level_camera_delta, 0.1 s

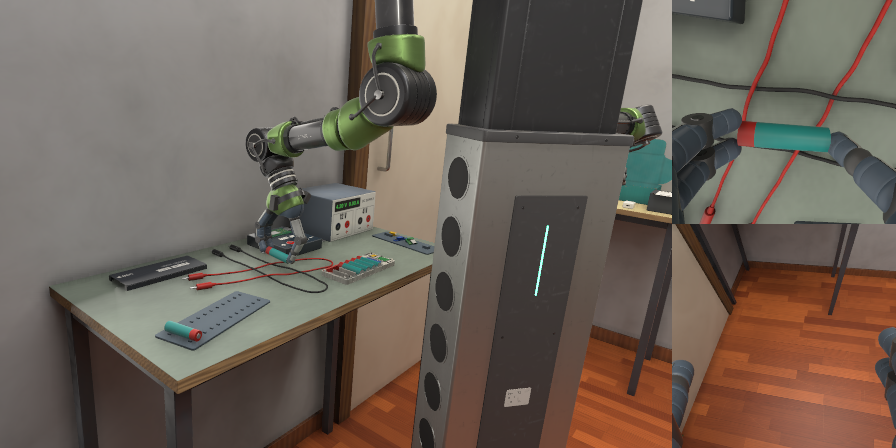R 719 186 1325, 34 65 68, 89 0 -45, 126, tips 0 -75 146, 12 74 147, -12 74 147. L -109 351 1029, -11 99 6, 78 12 -61, 59, tips 0 39 145, 12 -38 147, -12 -38 147. Base. Camera 404, 1 27 96, 100 -5 0

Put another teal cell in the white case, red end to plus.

R500500500i500500500m500500500 L578504511495504490485t500490499i500506499m500508499 B500500500
